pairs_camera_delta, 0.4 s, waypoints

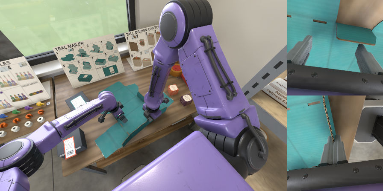R 39 138 729, -5 60 80, 65 62 -43, 3. L -144 121 767, 14 47 87, -65 -62 44, 94. Base. Head -32 54. Camera 742, 0 -58 -81

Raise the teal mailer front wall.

R: position x=+1 y=+2 z=+1 rotation rx=-0.4 ry=+0.4 rz=-0.2 grip=-2 | L: position x=+21 y=+11 z=-83 rotation rx=-3.0 ry=-2.7 rz=+1.9 | base forward=+0 left=+0 turn_left=+0.0
